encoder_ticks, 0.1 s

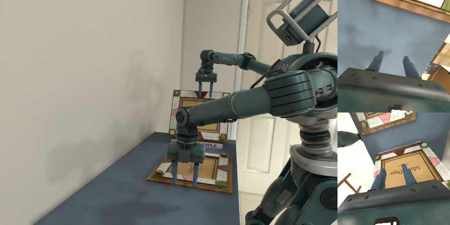R joints 118 55 -106 106 -75 95 -40, 433 -268 302, 0 -6 -100, 100 -1 0, 44. L joints 85 66 -105 105 -98 72 -50, 421 338 86, 0 1 -100, -100 0 0, 54. Torso joints 433. Base. Camera 305 1023 430, 25 -95 -18, -97 -26 4
3385,2672,841,3259,1189,3127,1594,44,3020,2803,849,3247,936,2863,1483,54,433,0,0,2048

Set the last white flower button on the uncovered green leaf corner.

3423,2685,839,3155,1202,3208,1730,44,3020,2803,849,3247,937,2864,1484,54,433,0,0,2048
